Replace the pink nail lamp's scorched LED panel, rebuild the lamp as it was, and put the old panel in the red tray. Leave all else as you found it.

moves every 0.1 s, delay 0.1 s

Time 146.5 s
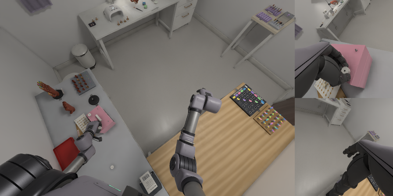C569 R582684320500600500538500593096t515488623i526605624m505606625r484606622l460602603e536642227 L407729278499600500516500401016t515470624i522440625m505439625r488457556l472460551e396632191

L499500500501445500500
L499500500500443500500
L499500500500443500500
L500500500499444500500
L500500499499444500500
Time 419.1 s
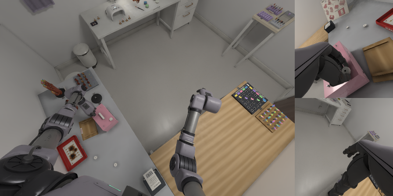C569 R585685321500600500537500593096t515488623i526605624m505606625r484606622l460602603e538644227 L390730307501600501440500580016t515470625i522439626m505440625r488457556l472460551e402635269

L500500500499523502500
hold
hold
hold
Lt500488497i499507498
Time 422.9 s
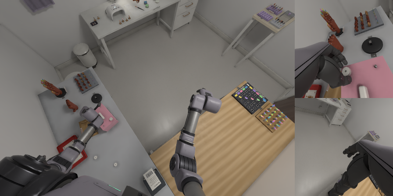C569 R585685321500600500537500593096t515488623i526605624m505606625r484606622l460602603e538644227 L389730308501600501593500464032t515476625i523429626m505430625r489460566l473462559e405647225

L500500500499446500500
L501501499499447500500
L501500500498452500500
L500500499498459500500
L500499500499472500500
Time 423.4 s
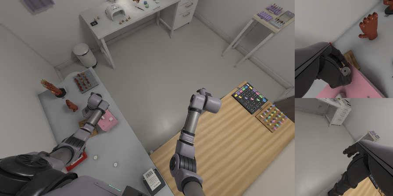C569 R585685321500600500537500593096t515488623i526605624m505606625r484606622l460602603e538644227 L389730307500600501583500555032t515476625i523429626m505430625r489460566l473462559e414648247

L501500499499487499500
hold
L500500500
L500500501500500500500
hold
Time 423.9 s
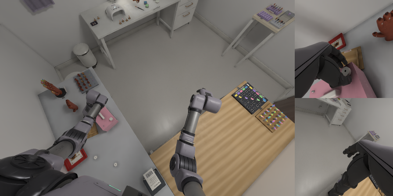C569 R585685321500600500537500593096t515488623i526605624m505606625r484606622l460602603e538644227 L389730307500600500567500574032t515476625i523429626m505430625r489460566l473462559e415647253

hold
Lt500495500i500505500m500503500
Lt500494500i499506500m500505500
Lt500494500i499507500
Lt500495500i499507500m500505500
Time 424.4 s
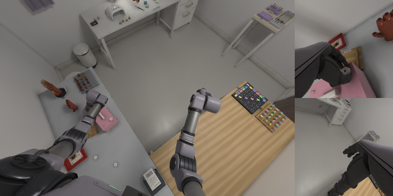C569 R585685321500600500537500593096t515488623i526605624m505606625r484606622l460602603e538644227 L389730307500600500567500574024t515472625i522434626m505434625r489460566l473462559e415647253

Lt500500499i499507499m500505500
Li499507499m500505500
Li500502499m500505500
Lm500505500
Lt501495499i500503499m500501499
Lt501489498i500506499m500502498r500500498l500500498
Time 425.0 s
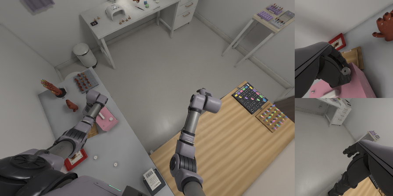C569 R585685321500600500537500593096t515488623i526605624m505606625r484606622l460602603e538643227 L389730307500600500567500574019t515473624i522439625m505440626r489460566l473462559e415647253

Lt501488498m500503498r500500497
Li499506498m500504498l500500497
L500500500500507500500i499507498m500505498r500500497
L500500500500521500500r500500497l500500498
L500500500500535500500l500500498
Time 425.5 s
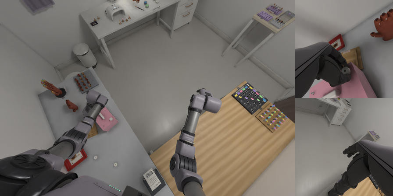C569 R585685321500600500537500593096t515488623i526605624m505606625r484606622l460602603e538644227 L389730307500600500573500569016t515471624i522440626m505439625r489460562l473462556e415647253

L500500500500544500500r500500497l500500498
L500500500500551500500t500488497i499508497m500506498l500499498
L500500501501553500500t500487496r500499497l500499498
L500500500501553500500t500486496i499509497m500506497l500499498
L500500500501553500500i499508497r500499498l500499498
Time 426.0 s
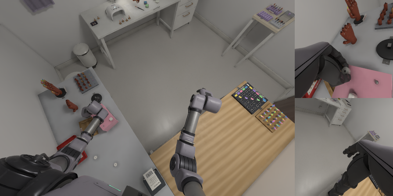C569 R585685321500600500537500593096t515488623i526605624m505606625r484606622l460602603e538644227 L389730308500600500599500490016t515471624i522441625m505440625r488459558l473461553e411649233

L500500500500553500500r500499498
L500499500500553500500t501486496l500499499
L500500499501553499500
L500500499501554499500
L500499499500547499500
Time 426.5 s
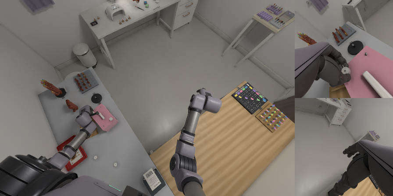C569 R584685321500600500537500593096t515488623i526605624m505606625r484606622l460602603e538644227 L390730308499600499546500411016t515471624i522440625m505440625r488458556l472460551e396641217

L500499499500538499500
L499499499501531499500
L499500500500529500500
L499500500500528500500
L499499499500528500500
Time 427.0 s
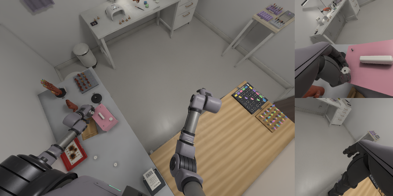C569 R585685321500600500537500593096t515488623i526605624m505606625r484606622l460602603e538644227 L390731308499600500482500402016t515471624i522440625m505440625r488458556l472460551e385634219

L499500499500527500500
L499500499499528500500
L499500499499530500500
L499500500499533499500
L499499500499535499500
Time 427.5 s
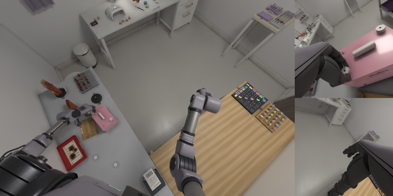C569 R585685321500600500537500593096t515488623i526605624m505606625r484606622l460602603e538644227 L390731307499600501435500424016t515470624i522440625m505440625r488458556l472460551e376627230

L499499500499540499500
L499499500499548500500
L499499500499552500500
L499499500499553500500t499487496m500506498r500499500
L499499500499554500500
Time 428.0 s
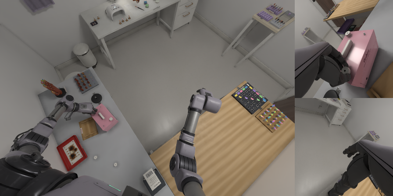C569 R585685321500600500537500593096t515488623i526605624m505606625r484606622l460602603e538644227 L390731307499600501400499496016t515470624i522440625m505440625r488458556l472460551e382630248

L499499500499554500500
L499499501499554501500
L499499501499552501500
L500499501498546501500
L500499501499537501500
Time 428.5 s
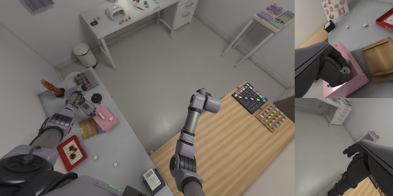C569 R585685321500600500537500593096t515488623i526605624m505606625r484606622l460602603e538644227 L389731307501600501439499580016t514470624i522440625m505439625r488457556l472460551e402635269

L500499501499523501500
hold
hold
hold
hold
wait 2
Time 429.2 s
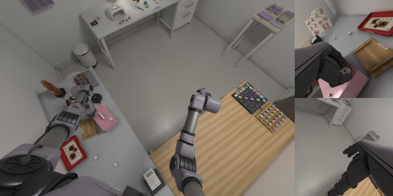C569 R585685321500600500537500593096t515488623i526605624m505606625r484606622l460602603e538644227 L389730307500600500463500593016t514471624i522441625m505439625r488457556l472460551e409636272

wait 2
Lt501492499i500505499m500504499
Lt500499500i500501500m500501500
L500499501t500501500i500499500m500499500
hold
Lt500501499i500499499m500499499
L500500501500498500500
L500500501500487500500t500504500i500496500m500496500
L501499500500473500500t500506500i501490500m500492500r500502504l500501504
L500500500500460500500t501504501i501490500m500493500r500501505l501502505
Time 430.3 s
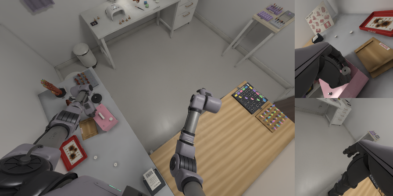C569 R585685321500600500537500593096t515488623i526605624m505606625r484606622l460602603e538644227 L389730307500600500456500590022t514473624i522437625m505436625r488457556l472460551e408635273

L500500499500452500500i501494500m500496500r500501505l501502506
L500500500501449500500t501499500i500499500r500501506l500501504
L500500499501448499500t500499500i500502500l500500503
L501500499500447499500r500501504l500500502
L501499500500447499500
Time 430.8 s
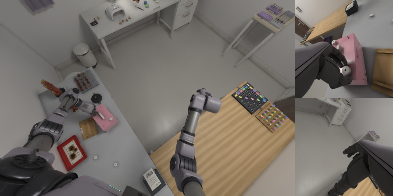C569 R585685321500600500537500593096t515488623i526605624m505606625r484606622l460602603e539644227 L390730308499600500404499526033t515477624i523429625m505430625r489459564l473462558e390633259

L501499500501448499500
L500500500501449499500
L500501499501454499500
L500500499501462500500
L500500500501465500500
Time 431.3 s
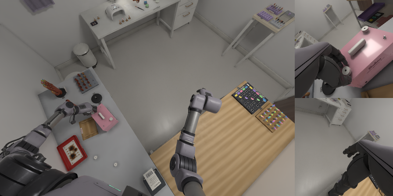C569 R585685321500600500537500593096t515488623i526605624m505606625r484606622l460602603e539643227 L390730308500600499421499438032t515477624i523430625m505430625r489460566l473462559e376626237

L501500500502468500500
L501500500502470500500
L501500500501472500500
L501500501501472501500
L501500500501471501500
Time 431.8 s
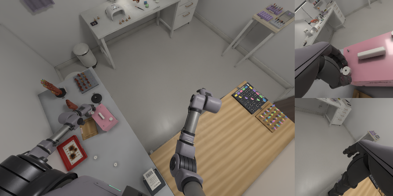C569 R585685321500600500537500593096t515488623i526605624m505606625r484606622l460602603e538643227 L389730308500600499468499405032t515477624i523430625m505430625r489460566l473462559e380631223

L502501500501471501500
L501501500501472500500
L500501500501464500500
L499500500500455500500
L500500501500449500500
